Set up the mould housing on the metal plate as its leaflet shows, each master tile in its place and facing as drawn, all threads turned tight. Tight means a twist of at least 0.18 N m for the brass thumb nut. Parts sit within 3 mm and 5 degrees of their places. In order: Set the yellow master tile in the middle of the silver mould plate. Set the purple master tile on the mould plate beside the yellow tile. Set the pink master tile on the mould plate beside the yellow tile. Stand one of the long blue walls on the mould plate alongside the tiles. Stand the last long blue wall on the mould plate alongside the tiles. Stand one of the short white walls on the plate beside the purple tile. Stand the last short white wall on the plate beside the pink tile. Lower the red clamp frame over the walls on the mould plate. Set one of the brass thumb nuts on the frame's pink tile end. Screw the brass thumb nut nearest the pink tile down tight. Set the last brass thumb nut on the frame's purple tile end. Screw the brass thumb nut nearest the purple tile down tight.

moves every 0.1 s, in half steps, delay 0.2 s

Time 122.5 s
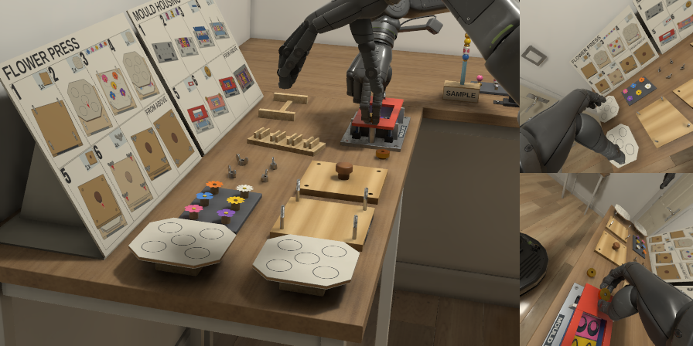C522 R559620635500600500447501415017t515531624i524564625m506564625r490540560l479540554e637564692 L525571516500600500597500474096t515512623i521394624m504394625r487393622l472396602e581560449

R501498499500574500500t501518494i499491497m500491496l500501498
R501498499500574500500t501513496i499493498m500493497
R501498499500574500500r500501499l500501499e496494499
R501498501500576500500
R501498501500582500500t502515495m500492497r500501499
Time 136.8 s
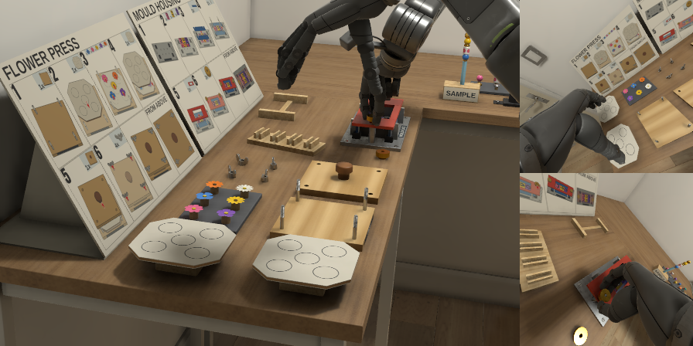C522 R558620634500600500464500593023t514527624i524566625m505566625r490543556l478541551e613545673 L524571516500600500597500474096t515512623i521394624m504394625r487393622l472396602e582559448

R504498501500378500500t501499500m501501500r500499504l501497503e600526573
R503498503499392501500i500501500m501501500r500498507l501498505
R501496501499402501500l500499503e576514540
R500498503499412501500i500501500r500500503l500500502
R500498503499422501500r500500502l500500502
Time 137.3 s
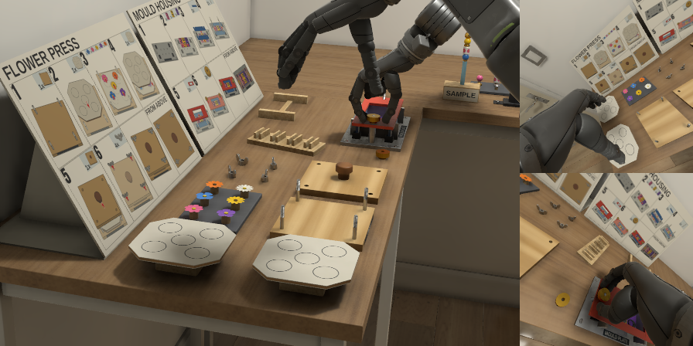C522 R559620635500600500401500515028t514525624i524568625m506568625r490541561l479539555e636549688 L524571516500600500597500474096t515512623i521394624m504394625r487393622l472396602e582559448

R500498503500430500500r500500502
R501498501500434500500l501500502e511534514
R500496500499432501500r500500502e501558516 Le499500499
R501500501500428500500r500499501l500500502e489572511
R500500503500424500500t501500501r500499501
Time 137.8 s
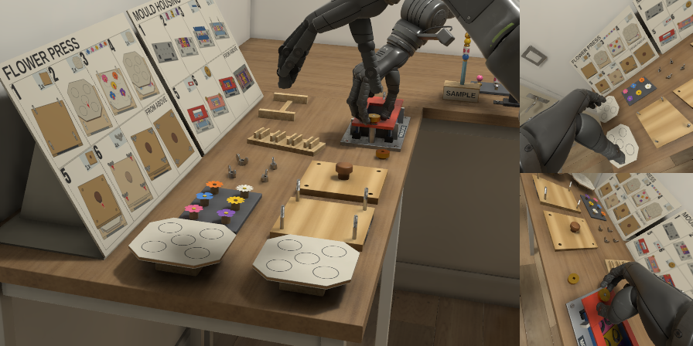C522 R559620635500600500414500449029t514525624i524569625m506569625r490541565l479539558e641557693 L524571516500600500597500474096t515512623i521394624m504394625r487393622l472396602e582559448

R501500501500418500500l500500501
R501496499500408500500m500501500
R501498499500398500500
R500498500500388500500
R500498500500380500500e403510444
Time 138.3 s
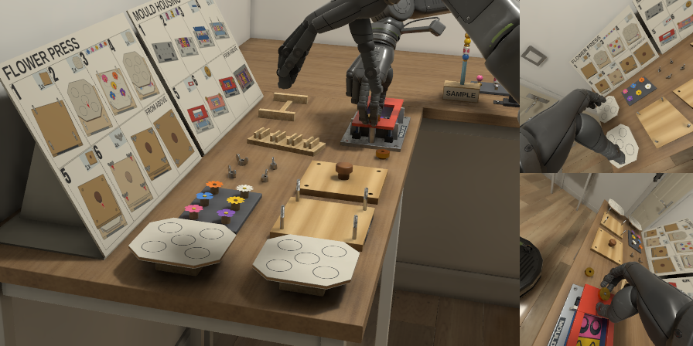C522 R558620635501600500472500404029t515525625i524569625m506569625r490540566l479539560e630568690 L524571516500600500597500474096t515512623i521394624m504394625r487393622l472396602e581560448

R501498499500378500500
R501498499501388501500t500504500i500497500m500497500e417498436
R501498499501432501500t500506500i500495500m500495500
R501498501503474500500t500506500m500495500
Rt500505500i500495500m500495500
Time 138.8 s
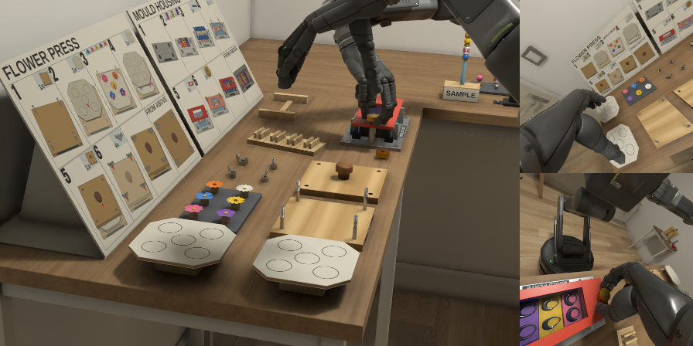C522 R558620635500600499567499426026t515527625i524568625m506568625r490540566l479539560e610569676 L524571516500600500597500474096t515512623i521394624m504394625r487393622l472396602e582559448

Rt500502499i500499500m500499500
R503498503500502500500t501510497i499496499m500496498r500500499l500500499
R501500501500514500500t502518494i498492497m500493496r500500497l501500497
R503500503500556500500t502522492i498490496m500490495
R504498501501598501500r500500497l501501497e572498556
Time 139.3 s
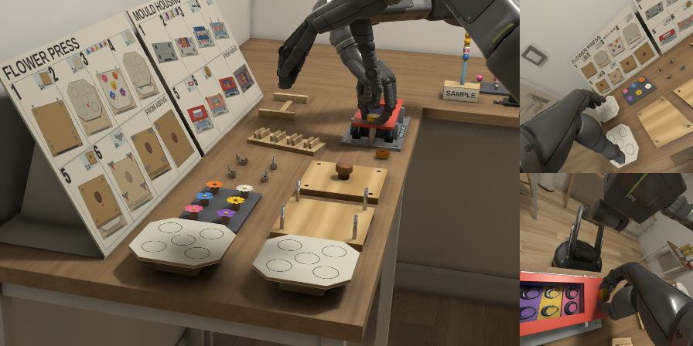C522 R558620635500600500569500428019t515530624i524565626m506565625r490540565l479539559e610569676 L524571516500600500597500474096t515512623i521394624m504394625r487393622l472396602e582559448

R504498501500618503500i499490497m500491497r500500497l501500497
R504498501499620501500t503520493r500500497l500500498e596488557
R503498500499620501500r500500497l500500498
R503498500499614501500e580474533
R503498500499600501500t504520493m499489496r500501497l500501498
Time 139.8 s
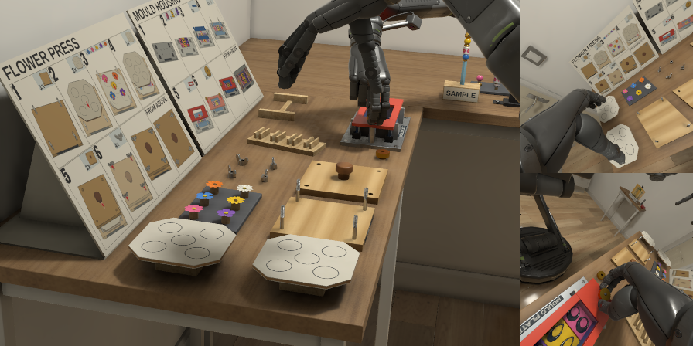C522 R558620635500600501486501401017t514532624i525564625m507565625r491540561l479539555e631568690 L525571516500600500597500474096t515512623i521394624m504394625r487393622l472396602e582560448

R501498499499582501500
R501498499499576501500e527472504
R501498499500574500500t504520493r499501499l500501499
R501498499500574500500e504492499
R501498499500574500500
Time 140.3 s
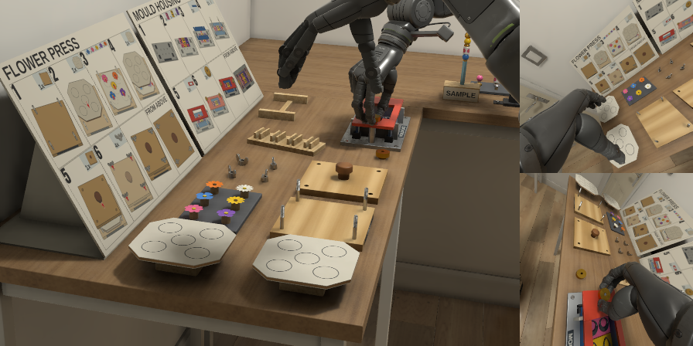C522 R559620635500600500418500443017t515532624i525564625m506564625r491541557l479540552e642560693 L524571516500600500597500474096t515512623i521394624m504394625r487393622l472396602e581560449

R500498500500578500500m500490496r500501499l500501499
R500498500500586500500
R501498499500592500500
R500498500500602500500e420476458
R500498500500614500500
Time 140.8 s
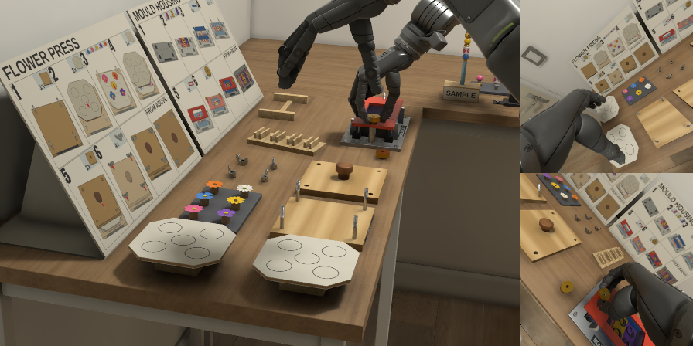C522 R559620635500600500401500511017t515532624i525564625m506564625r490542556l478542551e634559690 L524571516500600500597500474096t515512623i521394624m504394625r487393622l472396602e582559448

R500498500500622500500e396480431
R500498500500624500500
R500498500501624499500e413466414
R500498500500622497500e429440407
R501496501501588499500e457452433
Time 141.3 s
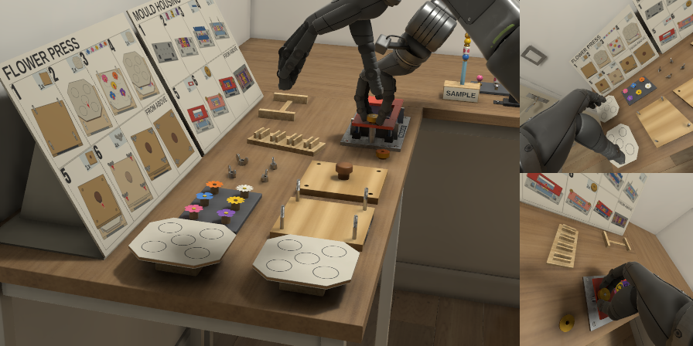C522 R559620634499600499459500591017t515531624i525563625m506563625r490542556l478542551e610553673 L524571516500600500597500474096t515512623i521394624m504394625r487393622l472396602e582560448

R501498501500542500500
hold
hold
Rt504519494i498492498m499492497r500501500
Rt502509498i499496499m500496499
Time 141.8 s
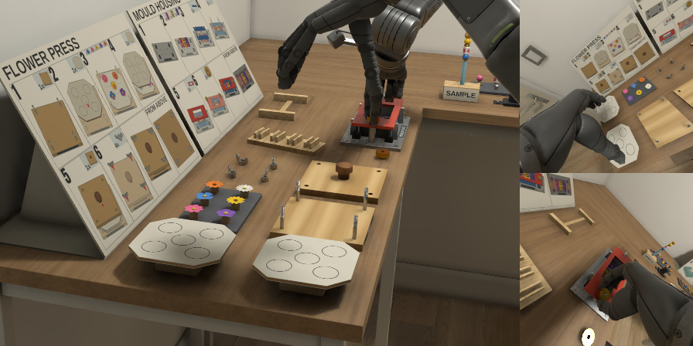C522 R558620634500600500509500600017t515531624i525563625m506564625r490542556l478542551e605547665 L524571516500600500597500474096t515512623i521394624m504394625r487393622l472396602e582559448

Rt500499500i500500499m501500500r500499500
R501498501500490500500i500501500m500501500r500499500
R501498501500450500500t500499500i500502500m500502500e522488520
R501498501500406500500t500499500i500502500m500502500
R504498501500382500500t500497500i500503500m500503500e567492563
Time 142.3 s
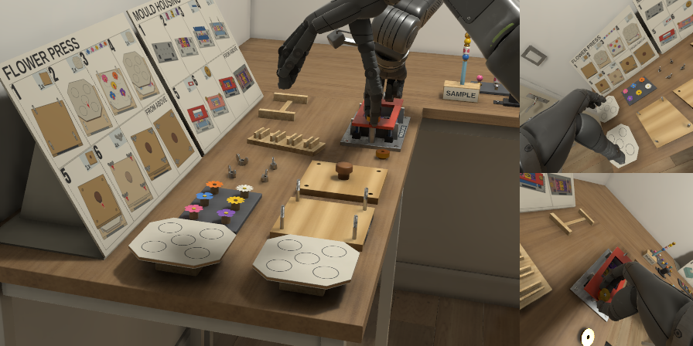C522 R558620634500600500503500600021t515529624i525565625m506565625r490542556l478542551e606546666 L524571516500600500597500474096t515512623i521394624m504394625r487393622l472396602e582559448

R506498503500378500500i500502500
R504498501499376501500e597516579
R504500501499378499500t500499500r500499502l500499501
R504498501500390500500t500499500i500501500r500498503e590526557
R503498503499402501500l500499501e575516539
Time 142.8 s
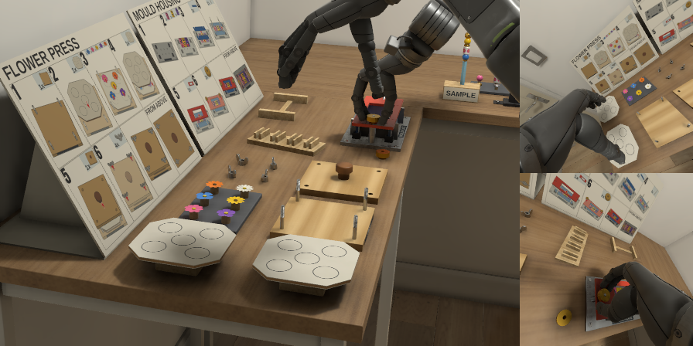C522 R558620635500600500414500551027t515526624i525568625m506569625r490542556l478542551e628548684 L525571516500600500597500474096t515512623i521394624m504394625r487393622l472396602e582560448

R501498501499410501500r500500502l500500501
R501500501499420501500r500500502l500500501
R500498503499428501500l501498503
R500498503499432501500i499500500r500500502l501498503
R499498501499430501500t499499500r500500502e500550511 Le499500499
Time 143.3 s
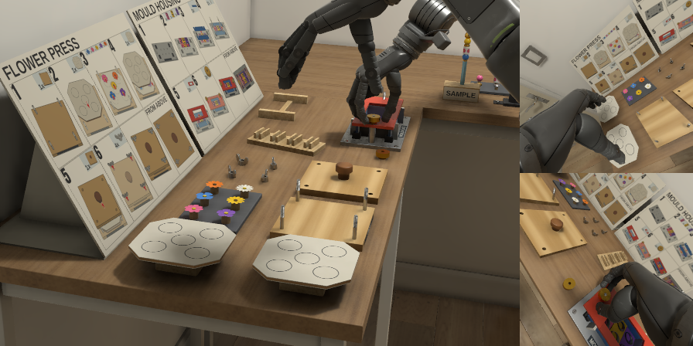C522 R559620635500600501404501471028t515525624i525569625m506569625r490540560l478541553e641553691 L524571516500600500597500474096t515512623i521394624m504394625r487393622l472396602e582559448

R500498500500426500500r500500502l500500502e489570511
R503500503500426500500r500500502
R501498501500418500500r500500502l501500502
R500498500500408500500r500500502
R501498499500398500500l500500502
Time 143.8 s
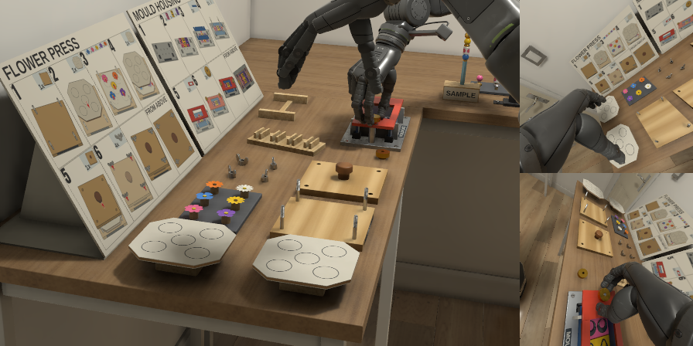C522 R559620635500600500442500419029t515525624i524569625m506569625r490540563l478539557e637565692 L524571516500600500597500474096t515512623i521394624m504394625r487393622l472396602e581560448

R501498499500388500500r500500502e414512458
R501498499500380500500
R499498499500378500500l500500501e404500434
R499498499500390500500t500503500i500498500m500497500
R500498500501432501500t500505500i500497500m500495500
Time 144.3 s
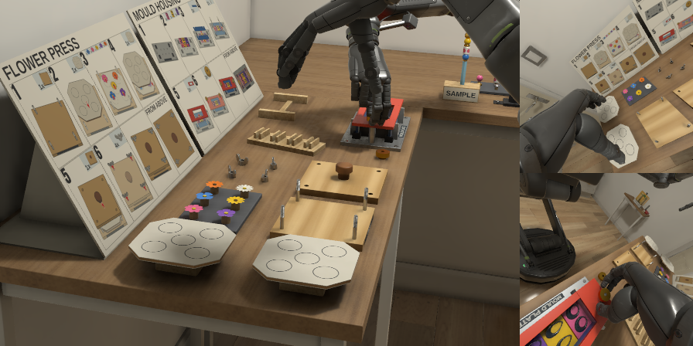C522 R558620635500600500535500406029t515525624i524569625m506569625r490540566l478539559e615568681 L524571516500600500597500474096t515512623i521394624m504394625r487393622l472396602e582560448

Rt500505500i500497500m500495500
Rt500505500i500497500m500495500
Rt500504500i500496500m500500499
Rt500499500
R501498501500512500500t501506498i500499499m500496498r500500499
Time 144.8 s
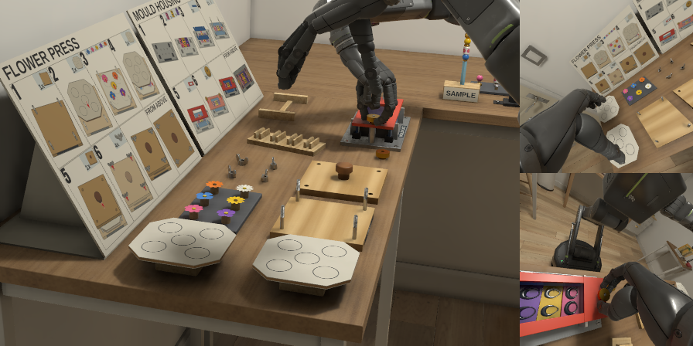C522 R558620635500600500570500428021t515529625i524565625m506564626r490540566l478539559e609568676 L525571516500600500597500474096t515512623i521394624m504394625r487393622l472396602e582559448

R504498501500556500500t502513496i499496499m500491498r500500497l501501498e536498531
R504500501500598500500t502516495i499494498
R506498503500618500500t502516495m500492497r500500497l501501497e589494562
R504498501500624500500t502517495i499493498m499491497r500500497
R504498501499620501500t502519494i498492498m499489496r500500497l500500498e594484548
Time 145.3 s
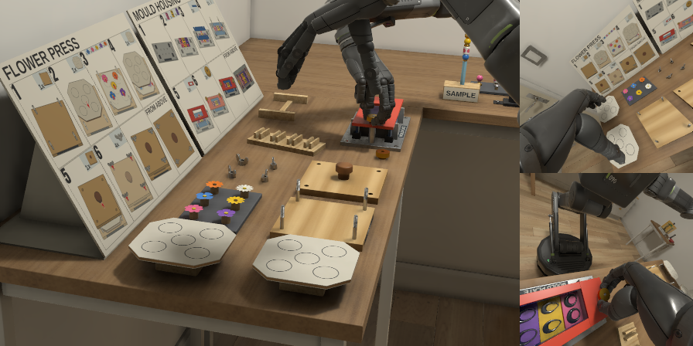C522 R558620635500600501530500404018t515531624i524564625m506564625r490540564l479540558e621568685 L524571516500600500597500474096t515512623i521394624m504394625r487393622l472396602e582560448

R504498501499614501500t503520493i498491497r500500497l500500498e585472535
R503498500499600501500r500500497l500500498
R503498500499582501500l500501498
R501498499499576501500r500501498l500501498e527470504
R503498497500574500500t501517495i499492498m500490496l500501498
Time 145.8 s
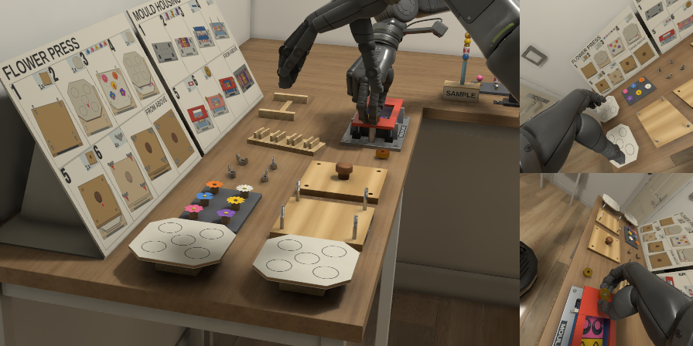C522 R558620635501600500436500423017t515531624i523564625m506563625r491540559l479540554e640562693 L525571516500600500597500474096t515512623i521394624m504394625r487393622l472396602e582559448

R503498497500572500500t501515495i499493498m500492496r499501498l500501498e503486500
R501498499500572500500t501513496i499494498m500493497
R503498500500576500500t502516495i499493498m500491497r499501499
R501498499500584500500t502517495r500502499
R501498499500590500500t501516495
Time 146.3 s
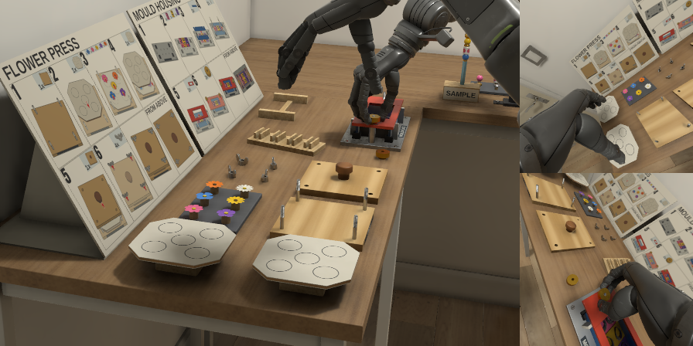C522 R559620635500600500402500479018t515531624i524565625m506564625r490541556l478542551e640558692 L524571516500600500597500474096t515512623i521394624m504394625r487393622l472396602e581560449

R501498499500600500500t501514496m500492497
R500498500500614500500t501516495m500491496e403478444
R499498499500622500500t502519494i499491498m500490496
R499498499500624500500t502520493m500490496e399486423
R500498500501622499500e413476417
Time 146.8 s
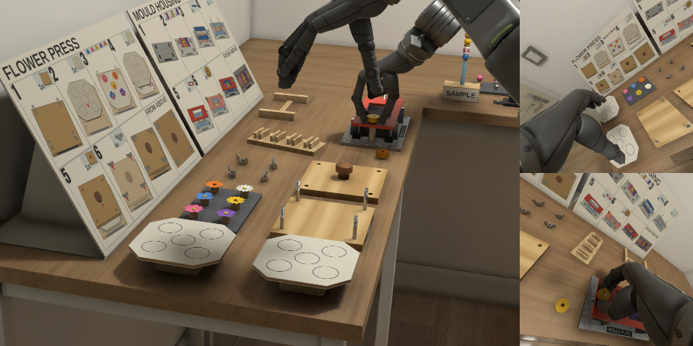C522 R559620635500600499423500564018t515531624i524564625m506563625r490543556l478542551e619554681 L524571516500600500597500474096t515512623i521394624m504394625r487393622l472396602e581560449

R500498500500622497500e429456413
R500498500500592500500e457458430
R501496501500546500500
hold
hold
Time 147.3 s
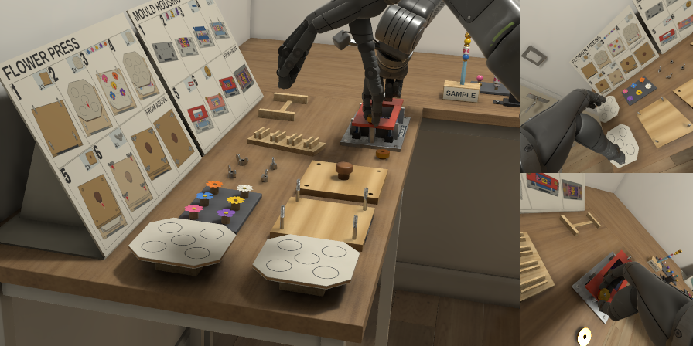C522 R558620634499600501507499600017t514531624i524563625m506564625r490543556l478542551e605546664 L524571516500600500597500474096t515512623i521394624m504394625r487393622l472396602e582559448

R501498501t504517494i498494497m499491496
Rt502508498i499497499m500495498
Rt499500500i501500500m501500500
Rt499499500i501501500m500501500
R501498501500492500500t499499500i500501500m500502500
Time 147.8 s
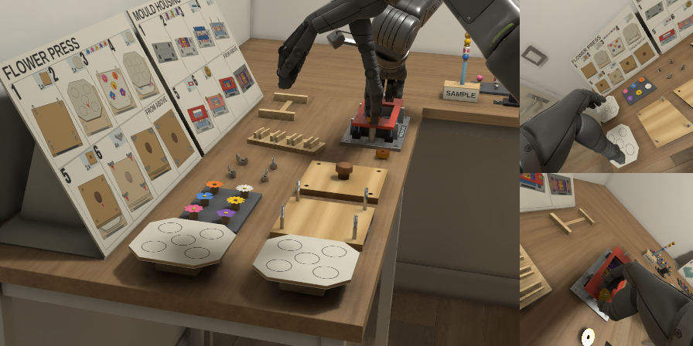C522 R558620634500600500509500600019t514530624i524564625m506564625r490543556l478542551e605546664 L524571516500600500597500474096t515512623i521394624m504394625r487393622l472396602e582559448

R501498501500450500500t500499500i500502500m500502500
R501498501500404500500t500497500i500503500m500503500e548486546
R504498501499382501500t500496500i500503500m500504500
R507498501499378501500e584504574
R504500501500378500500r500498502l500499501
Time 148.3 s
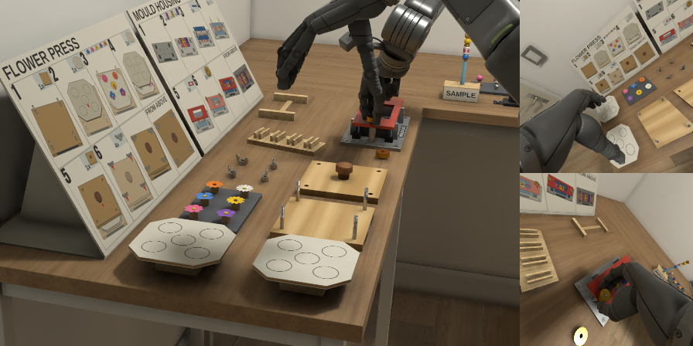C522 R558620634500600500464500593025t514527624i525567625m506567626r490543556l478542551e613544672 L524571516500600500597500474096t515512623i521394624m504394625r487393622l472396602e582559448

R503498500500378500500t501500500r500497503l500500503e597524570
R504498501500388500500r500499506l500500503
R504498501499402501500i499500500r500501504l500500503e573520540
R503498503497412500500m500499500r500500504l501497504
R501498501497422500500r500500502l501498503e538506516
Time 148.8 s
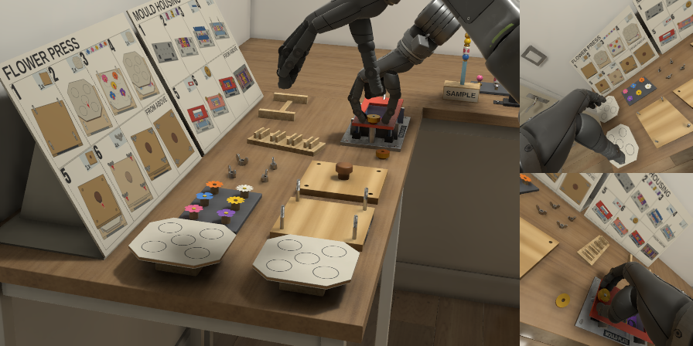C522 R559620635501600501401500515029t514525624i524568625m506570625r490541560l478542554e636549688 L524571516500600500597500474096t515512623i521394624m504394625r487393622l472396602e582559448

R500500503499430501500r500499503l501499503
R499498501499432501500r500500502e513540516
R499498501499430501500r500500502e501566518
R501498501500426500500l500500501e490572513 Le501496499
R503498503501426501500e477560503
